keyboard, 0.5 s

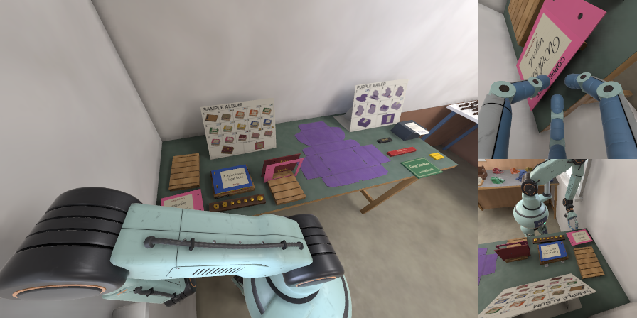R -239 692 219, -30 54 79, 19 84 -51, 24, tips 0 -20 146, 18 10 146, -17 10 146. Base. Head -43 50. Camera 731, 0 76 65, 100 0 0

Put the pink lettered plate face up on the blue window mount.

> d2 r18 s5 x1
